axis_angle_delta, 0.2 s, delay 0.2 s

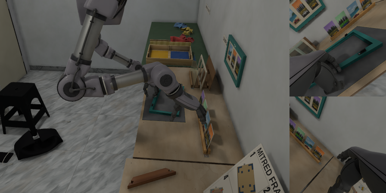R 308 -307 270, 0 0 -100, 100 0 0, 96, tips 15 -12 123, 26 105 124, 5 106 125, -16 106 122, -40 102 103. L 236 280 23, 0 0 -100, -98 21 0, 26, tips 15 -24 124, 22 -64 124, 5 -65 123, -13 -70 121, -33 -70 109. Base. Camera 71 -1060 849, 8 85 -53, 100 -9 0

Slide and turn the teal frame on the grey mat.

right position: 0.3 -0.1 0.1; rotation: -0.46 -0.89 0.00 0.1
left position: 0.7 1.1 3.4; rotation: -0.36 -0.70 -0.62 0.6; gripper: 4.2; thumb: 0.0 0.0 0.0; index: 0.1 -1.5 0.2; middle: 0.0 -1.2 0.4; ring: 0.0 -0.1 0.1; little: 0.0 -0.1 0.0
base: 0.0 0.0 -0.1
